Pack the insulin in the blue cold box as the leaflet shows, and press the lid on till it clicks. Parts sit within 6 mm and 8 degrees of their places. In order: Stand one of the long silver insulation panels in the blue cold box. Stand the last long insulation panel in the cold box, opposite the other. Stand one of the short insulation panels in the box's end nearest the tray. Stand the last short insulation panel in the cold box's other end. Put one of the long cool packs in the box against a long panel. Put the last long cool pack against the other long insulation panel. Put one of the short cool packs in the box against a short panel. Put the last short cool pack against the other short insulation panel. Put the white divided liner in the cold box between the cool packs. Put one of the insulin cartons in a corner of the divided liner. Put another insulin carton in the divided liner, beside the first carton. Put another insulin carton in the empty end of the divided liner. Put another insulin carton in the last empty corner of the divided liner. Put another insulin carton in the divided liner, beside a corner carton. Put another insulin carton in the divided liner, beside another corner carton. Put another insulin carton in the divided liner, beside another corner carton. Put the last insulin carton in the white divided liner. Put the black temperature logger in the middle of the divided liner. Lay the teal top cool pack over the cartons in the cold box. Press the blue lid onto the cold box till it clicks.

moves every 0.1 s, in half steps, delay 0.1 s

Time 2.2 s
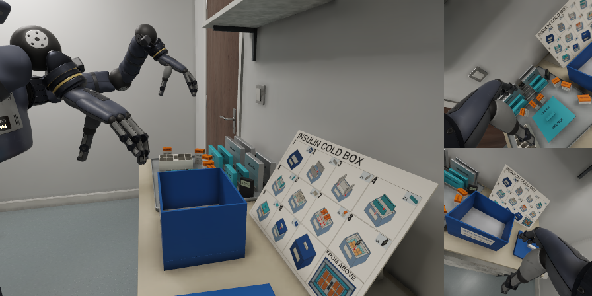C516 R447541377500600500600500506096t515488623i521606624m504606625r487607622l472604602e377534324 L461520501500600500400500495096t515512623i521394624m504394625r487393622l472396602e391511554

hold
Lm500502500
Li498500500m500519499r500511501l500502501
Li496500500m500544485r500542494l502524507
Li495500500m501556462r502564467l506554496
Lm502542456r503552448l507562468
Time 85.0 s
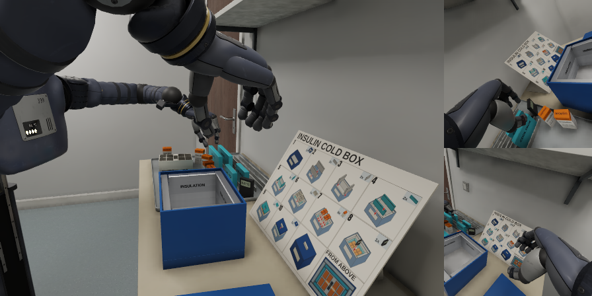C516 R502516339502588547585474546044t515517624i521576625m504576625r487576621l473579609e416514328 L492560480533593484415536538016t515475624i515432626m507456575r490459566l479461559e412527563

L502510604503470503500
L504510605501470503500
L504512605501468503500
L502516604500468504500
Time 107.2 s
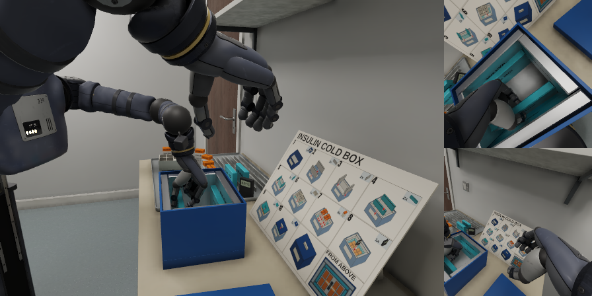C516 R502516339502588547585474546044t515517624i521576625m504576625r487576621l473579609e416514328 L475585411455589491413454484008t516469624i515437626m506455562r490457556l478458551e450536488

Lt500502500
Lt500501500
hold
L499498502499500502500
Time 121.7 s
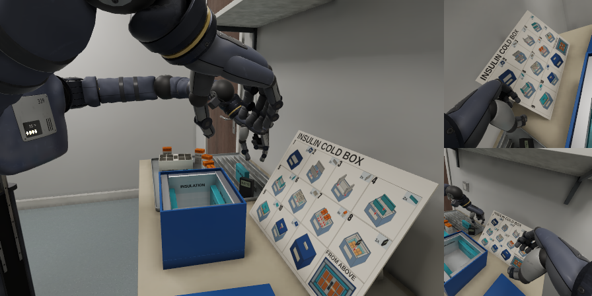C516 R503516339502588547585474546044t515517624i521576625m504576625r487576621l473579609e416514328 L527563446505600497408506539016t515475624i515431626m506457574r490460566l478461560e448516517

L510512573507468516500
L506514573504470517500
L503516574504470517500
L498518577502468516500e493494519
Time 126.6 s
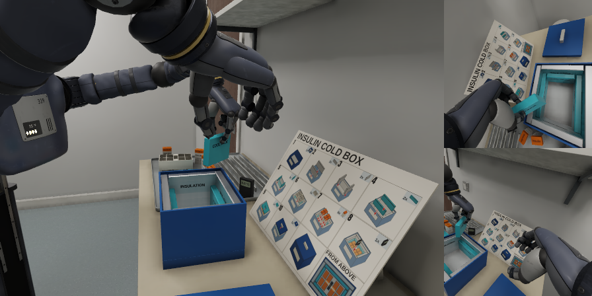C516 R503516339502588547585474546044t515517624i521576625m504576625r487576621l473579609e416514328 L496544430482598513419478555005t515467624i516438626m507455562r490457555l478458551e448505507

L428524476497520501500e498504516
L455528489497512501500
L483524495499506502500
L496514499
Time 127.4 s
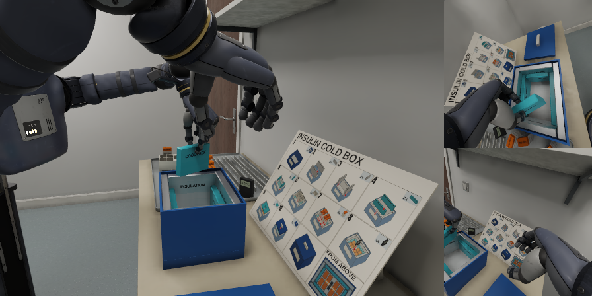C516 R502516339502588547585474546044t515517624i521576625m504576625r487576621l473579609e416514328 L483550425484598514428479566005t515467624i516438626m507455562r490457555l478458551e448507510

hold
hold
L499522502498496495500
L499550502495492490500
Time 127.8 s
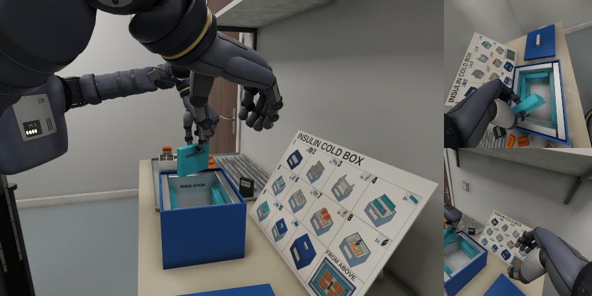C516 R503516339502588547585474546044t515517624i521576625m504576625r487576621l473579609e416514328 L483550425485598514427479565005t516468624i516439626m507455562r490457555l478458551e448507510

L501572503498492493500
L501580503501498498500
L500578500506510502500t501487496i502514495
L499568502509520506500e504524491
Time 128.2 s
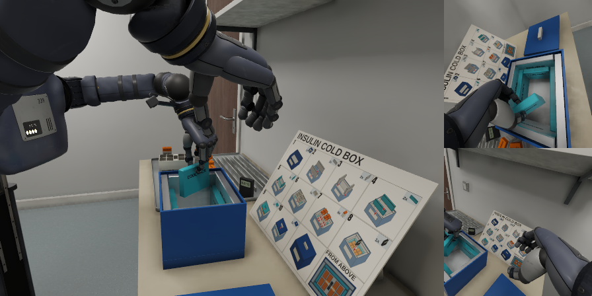C516 R503516339502588547585474546044t515517624i521576625m504576625r487576621l473579609e416514328 L483566425488598513425482563005t516468624i516439626m507455562r490457555l478458551e449514513

L499548504510528506500e504518491
L497528507512532507500e503512486
L497520507512534507500
L495520507512534507500
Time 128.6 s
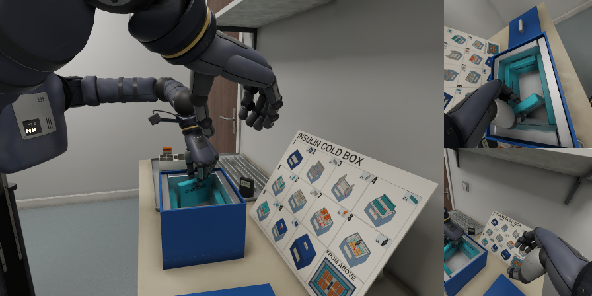C516 R502517339502588547585474546044t515517624i521576625m504576625r487576621l473579609e415513327 L483576427487596525441472576005t516467624i517439626m507455562r490457555l478458551e450518510

L497518507512534507500
L495518507514534508500
L496518505512532507500
L495520507510530506500
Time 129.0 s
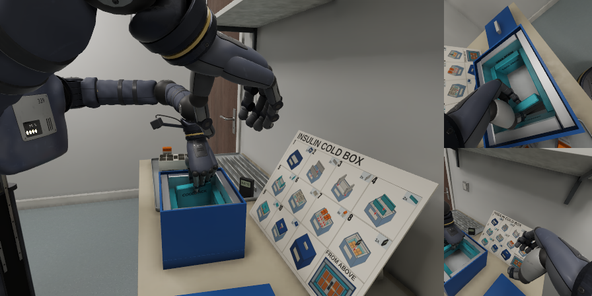C516 R503516339502588547585474546044t515517624i521576625m504576625r487576621l473579609e416514328 L482580429490592537465462585005t516467624i517439626m507455562r490457555l478458551e450521506

L496522505507518505500
L499520502
L499512502
hold
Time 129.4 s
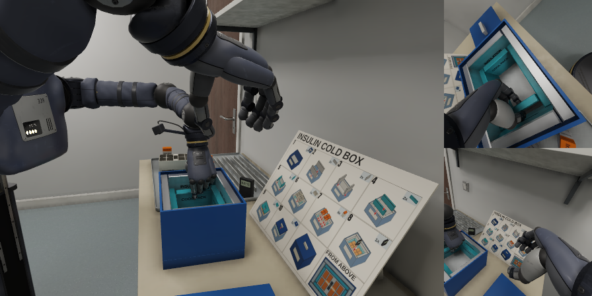C516 R503516339502588547585474546044t515517624i521576625m504576625r487576621l473579609e416514328 L482585430491590542475457587005t516467624i517439626m507455562r490457555l478458551e451523503

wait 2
L500502500t502490497i501511496
Lt500497499i500504499
Lt500501500i500499500
Lt500502500i500498500
Lt500502500i500497500
hold
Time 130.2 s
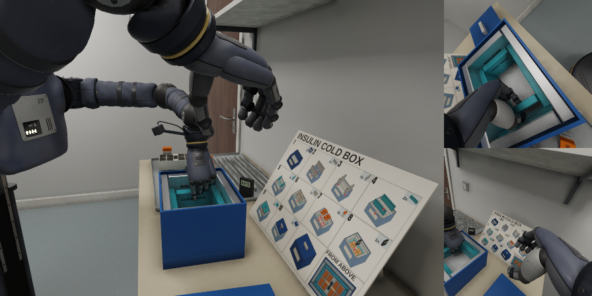C516 R502516339502588547585474546044t515517624i521576625m504576625r487576621l473579609e416514328 L482585430491590542475458587008t515470624i516437626m507455562r490457555l478458551e451524503

hold
hold
L500498500502500501500t500501500
L501490498510500502500
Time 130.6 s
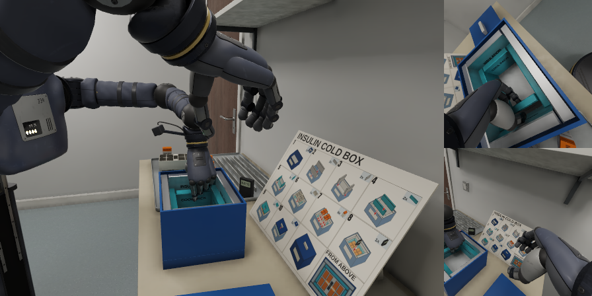C516 R502516339502588547585474546044t515517624i521576625m504576625r487576621l473579609e416514328 L482585430491590542475457587010t515470624i516435626m507455562r490457555l478458551e451524503

L501482498518500503500t500497500i499504500m499501512r500503511l501503509
L500486500514500503500t500496499i499504499r500503510l501503508
L499492502t501491498i501509497m500501507r500502506l501501505
L498496506t500499500i500503499m500500503r500500503l500500502
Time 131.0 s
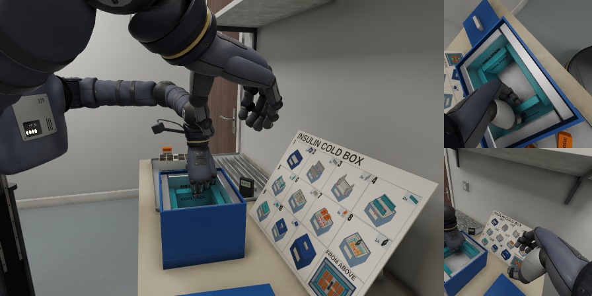C516 R502516339502588547585474546044t515517624i521576625m504576625r487576621l473579609e416514328 L482583430490586550476449583007t515469624i515437626m506457571r490460563l479461558e451521498

L498494506t500495499i501506499m501500500r500500501l500499500
L499474504t500495499i500506499m500500498r500499498l500499498e499478502
L498452506t500496499i500504499m500500498r500500498l500500498
L496428516498496499500t500503501i500496501m499500500r500501500l500501500
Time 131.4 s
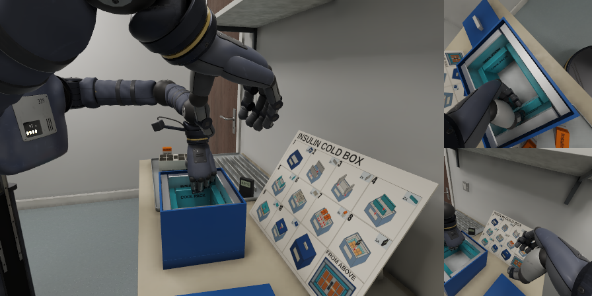C516 R503516339502588547585474546044t515517624i521576625m504576625r487576621l473579609e416514328 L481580431489586550476449583000t515464623i516443624m507457573r490460565l479460558e451519499

L493416529496492499500t500510501i499489501m500500502r500500502l500500502
L488426547494488498500t500516501i499483501m500500502r500500502l500500502
L484444563494484500500m500500502
L480466578492482499500t500508500r500500501
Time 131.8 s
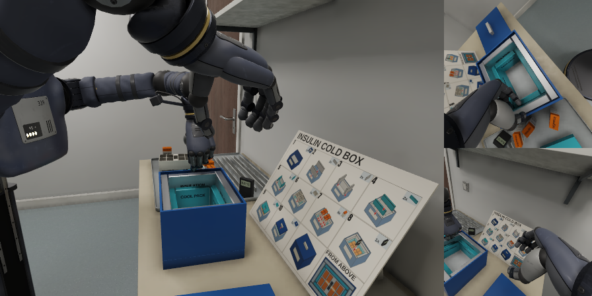C516 R502516339502588547585474546044t515517624i521576625m504576625r487576621l473579609e416514328 L480564437488587547471452583011t515472624i516435625m506457573r490460565l478461559e449512507

L478484588489478496500e468496603
L475500596489476496500e456504612
L471514602489474496500e442510615
L472520605489474496500
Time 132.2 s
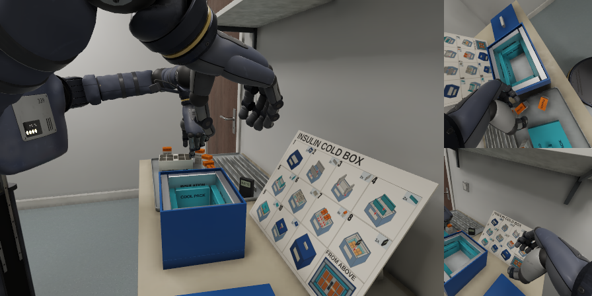C516 R503516339502588547585474546044t515517624i521576625m504576625r487576621l473579609e416513328 L475559455484591537456459580023t515480624i515427625m506457574r490460566l478461559e442511530

L473518603487474495500
L473520603490474494500
L473520603490474492500
L473520603490474492500
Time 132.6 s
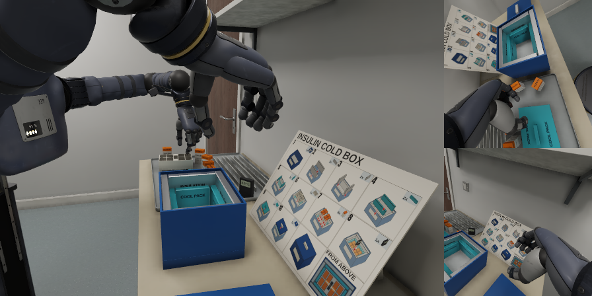C516 R503516339502588547585474546044t515517624i521576625m504576625r487576621l473579609e416514328 L468564478482595525439469573023t515480624i515427625m506457574r490460566l478461559e425516553

L471520602490474492500
L471520602490474492500
L473522603491474490500
L473524601493474491500
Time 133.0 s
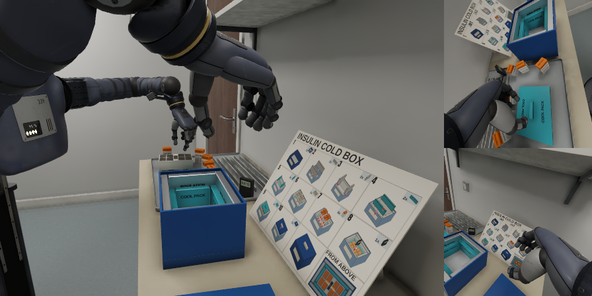C516 R502516339502588547585474546044t515517624i521576625m504576625r487576621l473579609e416514328 L462569500485598514423479561023t515480624i515427625m506457574r490460566l478461559e400520569

L471526600493474491500
L472528599494474489500
Re500502500 L472532599494474489500e390504506
L470538598494476489500e398506497
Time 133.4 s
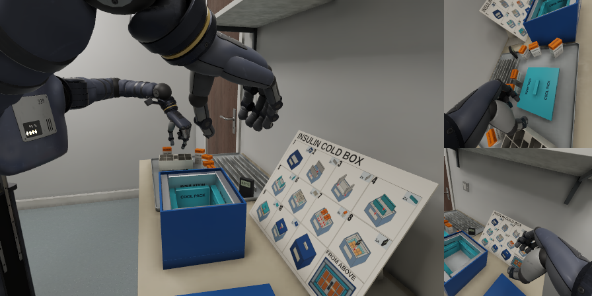C516 R502516339502588547585474546044t515517624i521576625m504576625r487576621l473579609e416514328 L456575522491599506411489545023t515480624i515427625m506457574r490460566l478461559e373521575

L472542592495476490500e413500492
L478548579497480490500e435498490
L483550560498484493500e460498493
Re500500500 L491540535500490496500e480502496
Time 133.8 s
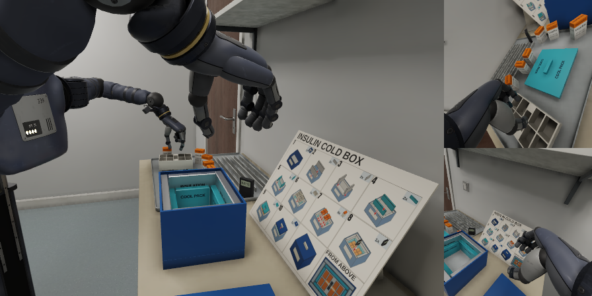C516 R502516339502588547585474546044t515517624i521576625m504576625r487576621l473579609e416514328 L450584542498600500404498529023t515480624i515427625m506457574r490460566l478461559e354522574

L497528514
L499514504
hold
hold
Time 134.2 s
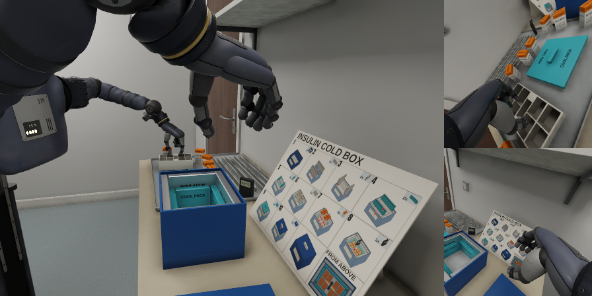C516 R502516339502588547585474546044t515517624i521576625m504576625r487576621l473579609e416514328 L449591547500600500403500525023t515480624i515427625m506457574r490460566l478461559e352522574

L500498500
hold
hold
L504514500
L506526500t500497500i500503500
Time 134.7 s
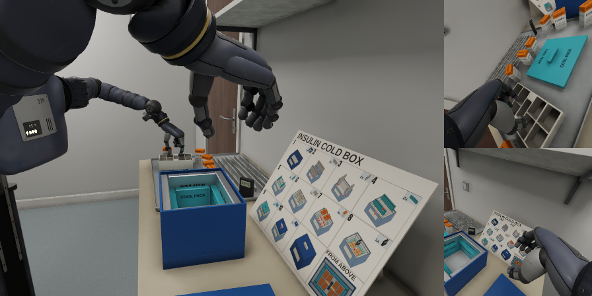C516 R502516339502588547585474546044t515517624i521576625m504576625r487576621l473579609e416514328 L449591547500600500403500525023t515480624i515427625m506457574r490460566l478461559e352522574

L504530500t500496500m500500499l501500500
L500526500t500497500i500502500m500499500
L498514499t500497500i500503500m500500499
Lt501492499i501508499m500500498r500500497l500500498
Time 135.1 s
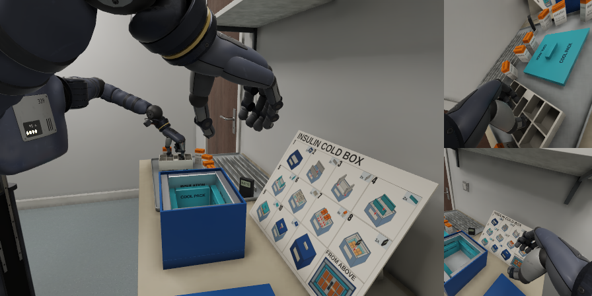C516 R503516339502588547585474546044t515517624i521576625m504576625r487576621l473579609e416514328 L450597547500600500403500525018t515476624i515429625m506456574r490460566l479461559e355522574

Lt500499500i500501500m500500501r499500500l500500501
L500500500t500494499i500505499m500500499r500500499l500500499
Lt500491498i500509498m500500497r500500497l500500497
L500496500t500490498i501511498r500500497l501500497
L502478494500502500500t500489498i501511498m500500497r500500497l501499497
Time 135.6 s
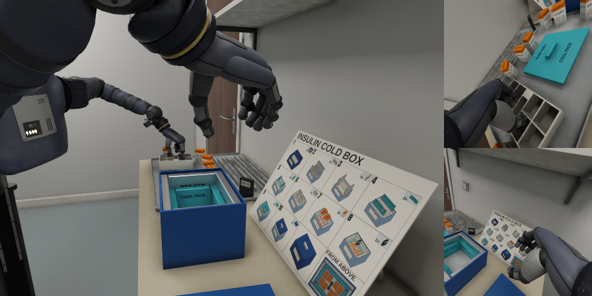C516 R502516339502588547585474546044t515517624i521576625m504576625r487576621l473579609e416514328 L450597547500600500403500525012t515472624i515433625m506457572r490460564l479461558e355522574

L505456483500506500500t501489497m500500497r500500497l501499498
L509442461500512500500t501488497i501511497m500500497l500500498
L515436439500518500500t502487497i502513497m500500497r500500497l500500498
L521438424500524500500i502514496m500500497r500499497l500500498e537510504
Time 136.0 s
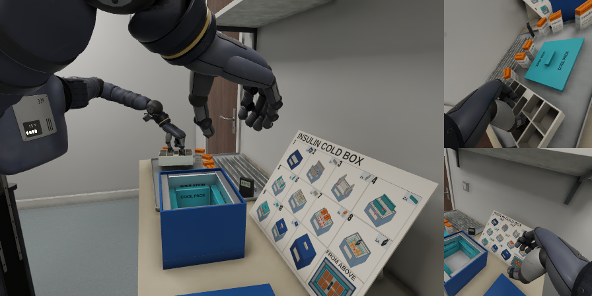C516 R502516339502588547585474546044t515517624i521576625m504576625r487576621l473579609e416514328 L451589543500600500404500530011t515471624i515434625m506456568r490460560l479460554e355521574

L523444414500528500500t501486496m500500497l500499498
L525450409499530502500r500499498l500499498
L524454406497530501500m500499498r500499498
L525458404498532499500
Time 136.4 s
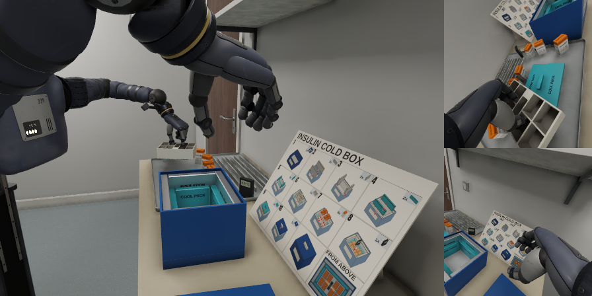C516 R502516339502588547585474546044t515517624i521576625m504576625r487576621l473579609e416514328 L456576524500600500412500548011t515471624i515434625m507456564r490459557l478459552e366522575

L525462403500532500500
L525464403500532500500i502514496m500499499r499498499l500499500
L527466403498532499500
L527468403498530499500
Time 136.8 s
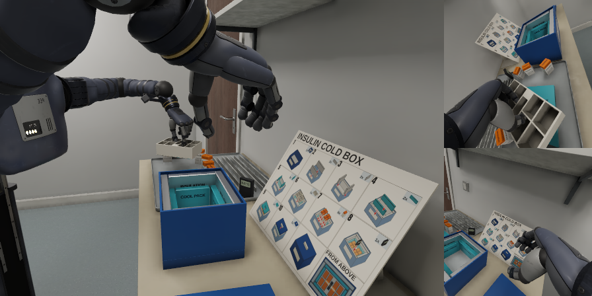C516 R502516339502588547585474546044t515517624i521576625m504576625r487576621l473579609e416514328 L462568503500600500427500568011t515471624i515434625m506455563r490458556l478459551e386521574

L525470403500530500500e597480461
L526470401500532500500
L526470401500532500500
L524472400498532499500
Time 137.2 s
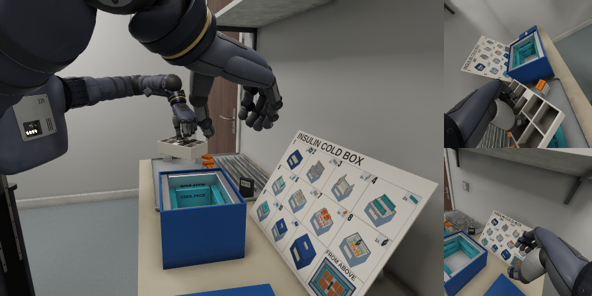C516 R502516339502588547585474546044t515517624i521576625m504576625r487576621l473579609e416514328 L468561481500600500446500584012t515471624i515434625m506455562r490457556l478458551e408517565

L524474400498532499500
L526476401498532499500
L526478401500532500500
L526478401500532500500e572488410
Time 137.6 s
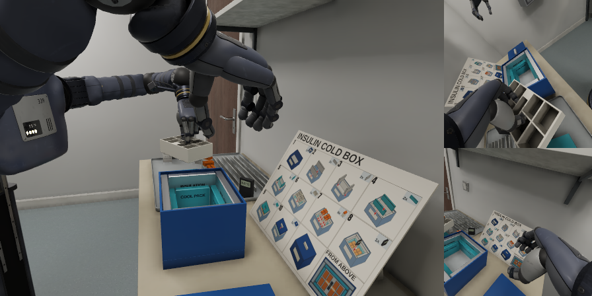C516 R502516339502588547585474546044t515517624i521576625m504576625r487576621l473579609e416514328 L473555459500600500468500595012t515471624i515434625m506455562r490457556l478458551e428515550

L525480398499534497500e562486408
L525484398499534497500
L526492401500532500500
L525500403498530499500
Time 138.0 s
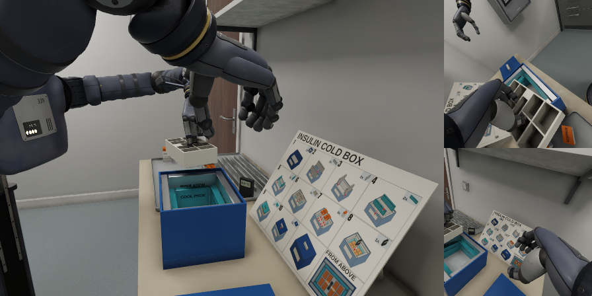C516 R502516339502588547585474546044t515517624i521576625m504576625r487576621l473579609e416514328 L479551436500600500494500600012t515471624i515434625m506455562r490457556l478458551e443513529

L523510408498528499500
L520524428500524500500e518512415
L513532449501518498500
L506530472
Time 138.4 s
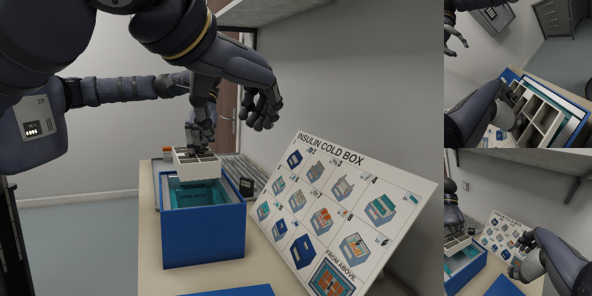C516 R503516339502588547585474546044t515517624i521576625m504576625r487576621l473579609e416514328 L485554417499600500515500599012t515471624i515434625m506455562r490457556l478458551e450515506

L502524490498502499500t501488497i502512497
L500512500t501490498i502511498
Lt500494499i501506499
L500500500m500501501r500500501
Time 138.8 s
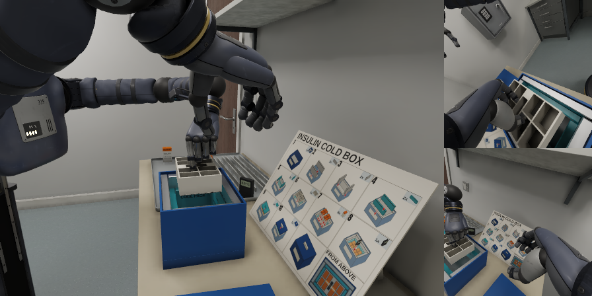C516 R502516339502588547585474546044t515517624i521576625m504576625r487576621l473579609e416514328 L486559413500600500520500598012t515471624i515434625m506455562r490457556l478458551e451518501

L500500500m500501502l501501501
Lr500501502
hold
hold
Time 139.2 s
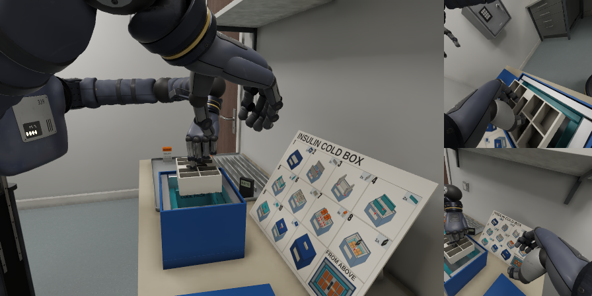C516 R502516339502588547585474546044t515517624i521576625m504576625r487576621l473579609e416514328 L486559413500600500519500598012t515472624i515434626m507456564r490458558l479459552e451518502

hold
L500518504499498502500
L500538506499496502500
L500548504499496502500
L501548503
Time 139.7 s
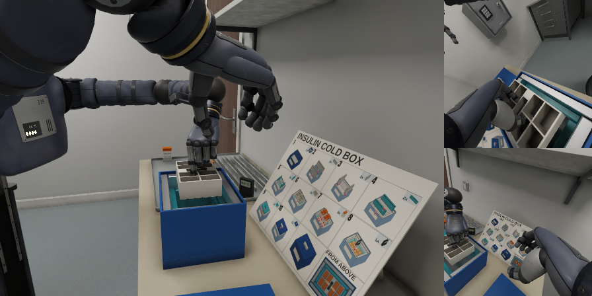C516 R502516339502588547585474546044t515517624i521576625m504576625r487576621l473579609e416514328 L486563413499600499518501598012t515472624i515434626m507456564r490458558l479459552e451521503

L500542500
L498534499e501510498
L500530500
L500536500
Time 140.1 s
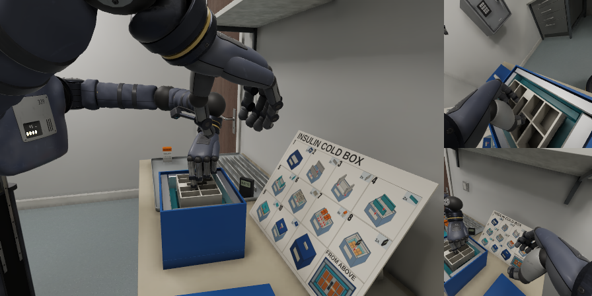C516 R503516339502588547585474546044t515517624i521576625m504576625r487576621l473579609e416514328 L486572413498600499517501599012t515472624i515434626m507456564r490458558l479459552e451525503

L500548500t502493498m500500501
L500554500
L499556502
L500550500
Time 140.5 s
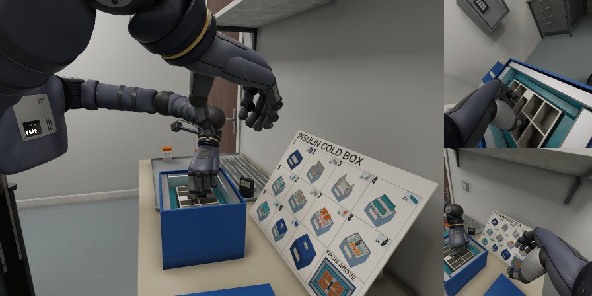C516 R503516339502588547585474546044t515517624i521576625m504576625r487576621l473579609e416514328 L486583414498600499517501599012t515472624i515434626m507456565r490458558l479459552e450531503

L498538499
L498524499
L499512502
Le502494501
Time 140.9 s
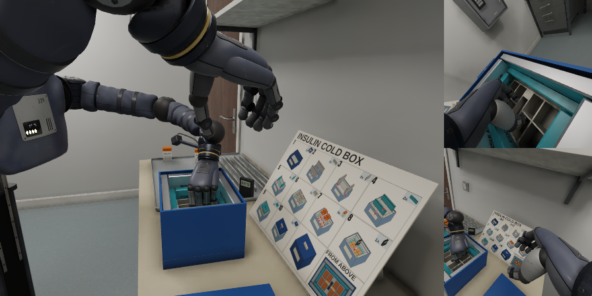C516 R502516339502588547585474546044t515517624i521576625m504576625r487576621l473579609e416514328 L486591413499600499517501599012t516472624i515433626m507456565r490458558l479459552e449536502

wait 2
Lt500495499i500505498
Lt500498500i500502500
Lt500501500i500499500
Lt500502500i500498500
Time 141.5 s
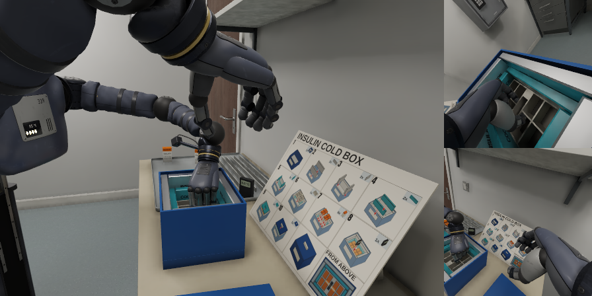C516 R502516339502588547585474546044t515517624i521576625m504576625r487576621l473579609e416514328 L486592414499600499517501599013t515472624i515433626m507456565r490458558l479459552e450535502

Lt500504500i500497500
Lt500504500i500496500
hold
Lm500501503r500501502l500501502
Lt500501500m500500506r500503503l500501504
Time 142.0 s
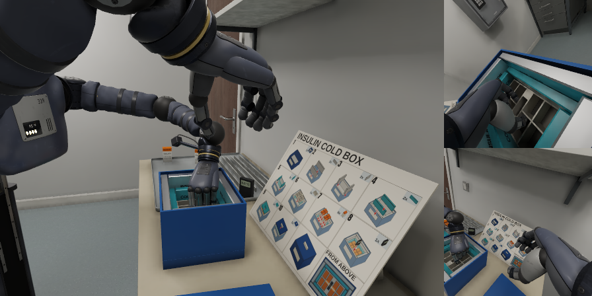C516 R502516339502588547585474546044t515517624i521576625m504576625r487576621l473579609e416514328 L486592414499600499517501599019t515476624i515429626m507456565r490458558l479459552e450535502

Lt500501500m500500506r500501506l500501503
L500496500t500502500i500499500m500500505
L499474502l500500502
L498450506501496498500m500500502r500500502l500500503
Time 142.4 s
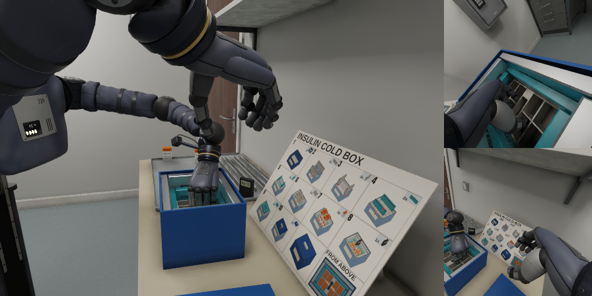C516 R502516339502588547585474546044t515517624i521576625m504576625r487576621l473579609e416514328 L486592414499600499517501599020t515478624i515428626m507456572r490460563l478460556e450535502

L492426516503486497500m500500502r500500502l500500502
L485416526508476497500l501500502
L482424536510470497500r500500501e495432552
L478442539510466497500e490436548
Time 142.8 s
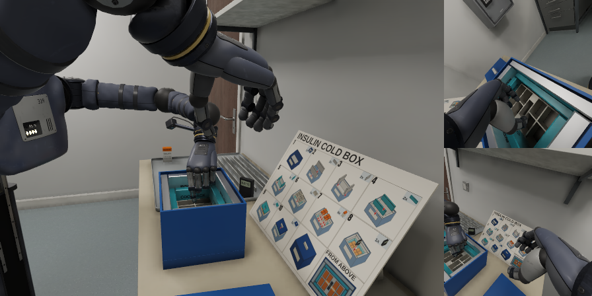C516 R503516339502588547585474546044t515517624i521576625m504576625r487576621l473579609e416514328 L484577417501600502507498600022t515479624i515427626m507457574r490460565l478460558e450526509

L478456539510464497500l500501501e488444542
L480466540511464498500e485450537
L482472540511464498500e485456533
L481476538511464500500e485460528
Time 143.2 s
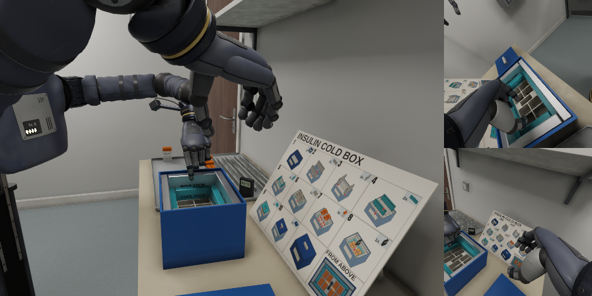C516 R502516339502588547585474546044t515517624i521576625m504576625r487576621l473579609e416514328 L480566426502599510480491598022t515479624i515427626m507457574r490460566l478461560e447513519

L480480540511464500500e485462522
L482484540511464500500e485468522
L482488540512464503500e486472518
L482492540511464504500e487470510
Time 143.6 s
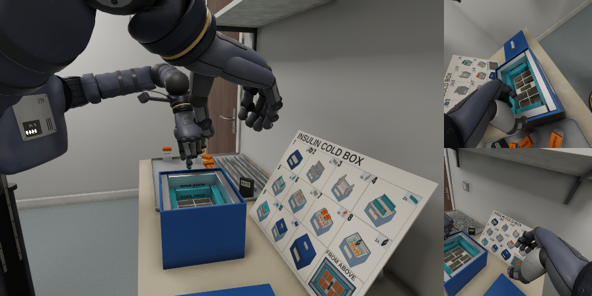C516 R502516339502588547585474546044t515517624i521576625m504576625r487576621l473579609e416514328 L475562435499598518454483587022t515479624i515427626m507457574r490460566l478461560e443505525

L483496538512466503500e489478513
L481500538512466503500e490480509
L482510540511464504500
L482520540510464506500
